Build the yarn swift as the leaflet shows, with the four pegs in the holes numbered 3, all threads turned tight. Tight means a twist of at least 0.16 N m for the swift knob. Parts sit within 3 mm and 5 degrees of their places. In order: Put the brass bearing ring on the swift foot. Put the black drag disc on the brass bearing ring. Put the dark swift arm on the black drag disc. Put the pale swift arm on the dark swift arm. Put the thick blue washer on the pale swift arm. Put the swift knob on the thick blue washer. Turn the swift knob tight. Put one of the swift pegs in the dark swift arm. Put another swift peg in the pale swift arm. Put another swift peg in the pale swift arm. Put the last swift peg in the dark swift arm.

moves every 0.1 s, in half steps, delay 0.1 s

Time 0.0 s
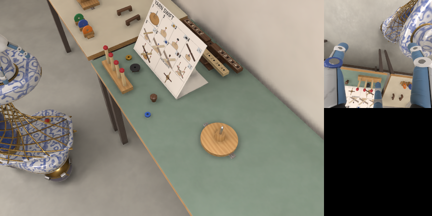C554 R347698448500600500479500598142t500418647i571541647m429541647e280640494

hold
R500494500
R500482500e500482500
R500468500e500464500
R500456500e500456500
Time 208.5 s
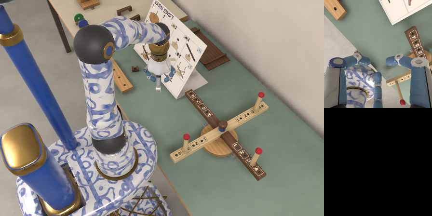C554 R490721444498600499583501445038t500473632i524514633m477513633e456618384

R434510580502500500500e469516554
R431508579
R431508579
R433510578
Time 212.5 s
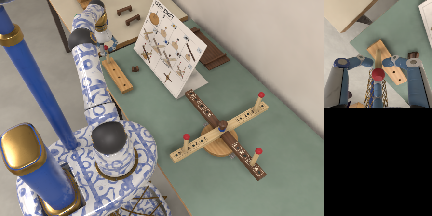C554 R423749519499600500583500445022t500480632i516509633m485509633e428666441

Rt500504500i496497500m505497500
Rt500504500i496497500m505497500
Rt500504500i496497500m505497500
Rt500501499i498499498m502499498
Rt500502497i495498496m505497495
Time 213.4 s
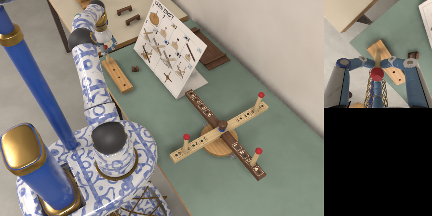C554 R423749519499600500583500445012t500484632i512507632m490505632e428666441

hold
R500484500
R500468500
R505458497
R514452491
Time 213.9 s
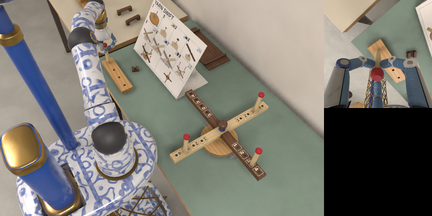C554 R423744519499600500583500445012t500484632i512507632m490505632e428665441

R539456471
R565462453
R580468444
R585476440
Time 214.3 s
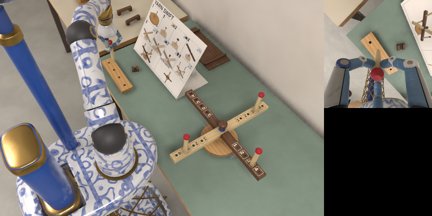C554 R434736512499600501583501445012t500484632i512507632m490505632e431654435

R587480438
R587482438
R587484438
R587484438
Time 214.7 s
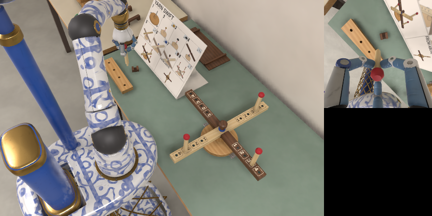C554 R453732499499600501583501445012t500484632i512507632m490505632e438641426

R587484438
R587484438
R585484440
R585484440
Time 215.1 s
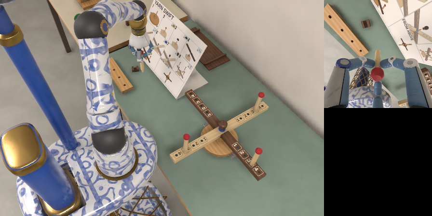C554 R472728486499600501583501445012t500484632i512507632m490505632e446633418

R585484440
R585482440
R585484440
R585484438
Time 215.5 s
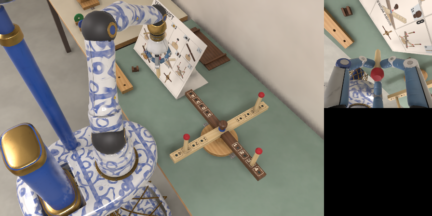C554 R492725473499600500583501445012t500484632i512507632m490505632e454628411

R585484440
R585484440e524496487
R585486440e525498491
R585488440e529500492
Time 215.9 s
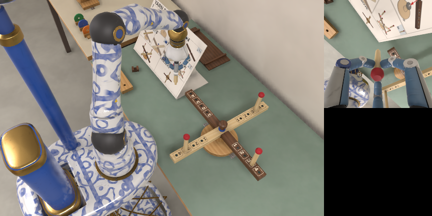C554 R511721460499600500583501445012t500484632i512507632m490505632e461626407

R583490441e530502496
R574496447
R555504461
R532510479
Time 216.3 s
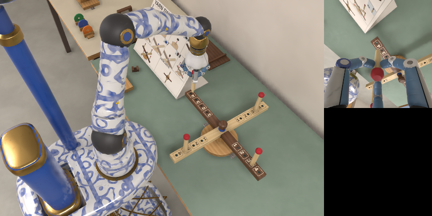C554 R529720448499600500583501445012t500484632i512507632m490505632e467626406

R514508491
hold
R500500498
hold
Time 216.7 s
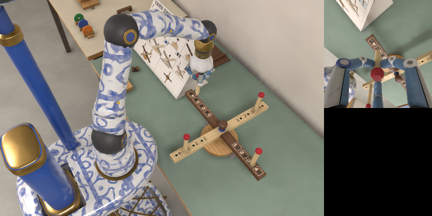C554 R532722446499600500583500445012t500484632i512507632m490505632e470627406

hold
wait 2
R499512494502500500500
R498526490504500501500
R500528492
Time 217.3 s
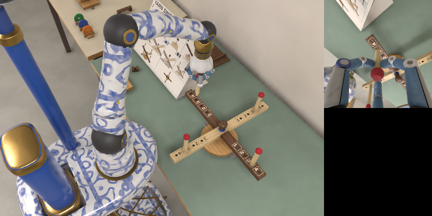C554 R532723446500600500583500445012t500484632i512507632m490505632e470627406

R501524496
R500520498
R500516498
R500516500
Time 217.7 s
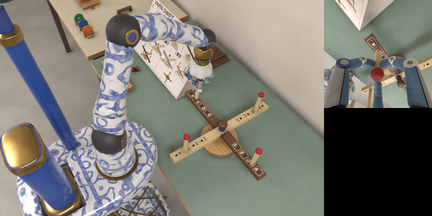C554 R532728445499600502583502445012t500484632i512507632m490505632e471628407

R500516500
R500514500
R500512500
hold
